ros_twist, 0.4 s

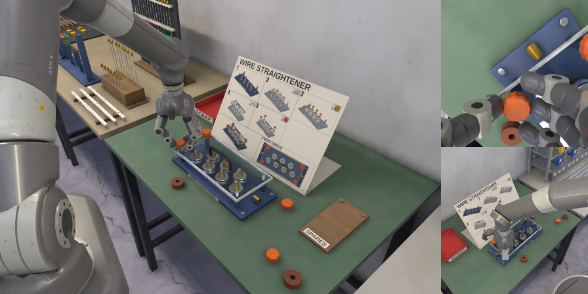R 454 423 93, -1 0 -100, 85 -53 -1, 27, tips 0 -23 176, 30 15 176, 0 27 178, -30 16 176. Base. Camera 161 -420 725, 37 71 -60, 87 -48 -4

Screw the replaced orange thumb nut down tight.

twist: {linear: {x: 0.001, y: -0.001, z: -0.002}, angular: {x: -0.02, y: -0.02, z: -2.14}}
gripper: {position: 0.012}
thumb: {thumb_x: 0.000, thumb_y: -0.001, thumb_z: 0.004}
index: {index_x: 0.000, index_y: 0.000, index_z: 0.000}
middle: {middle_x: 0.000, middle_y: 0.000, middle_z: 0.000}
ring: {ring_x: 0.000, ring_y: 0.000, ring_z: 0.000}
cmd_vel: {linear: {x: 0.000, y: 0.000}, angular: {z: 0.000}}
